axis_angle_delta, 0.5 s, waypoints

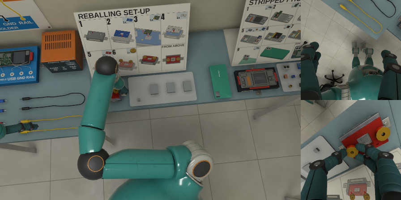R 501 -166 53, 1 0 -100, 86 51 1, 15, tips 0 -16 145, 12 17 147, -12 15 145. L 469 194 274, 0 0 -100, 0 -100 0, 126, tips 0 75 145, 12 -74 147, -12 -74 147. Base. Camera 162 -96 987, 23 -16 -96, -58 -81 0

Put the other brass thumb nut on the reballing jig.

right position: -0.1 0.3 0.1; rotation: 0.01 0.01 -1.00 56.9; gripper: 0.0; thumb: 0.0 2.2 -1.1; index: 0.0 -2.1 -0.8; middle: 0.0 -1.6 -0.7
left position: 0.0 0.0 0.0
base: 0.0 0.0 0.0
